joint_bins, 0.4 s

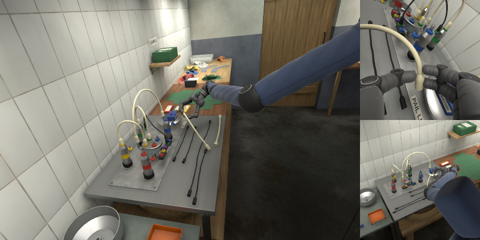R joints 56 17 100 68 -19 -103 -34, 758 -859 124, 80 32 -51, 57 -69 45, 10, tips 0 -18 158, 15 13 159, -15 16 161. Torso joints 937. Base. Camera 883 288 701, -8 -88 -47, -98 15 -12

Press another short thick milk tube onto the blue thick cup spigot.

160 123 169 133 135 127 120 0 128 130 128 128 128 128 128 127 127 128 128 128 128
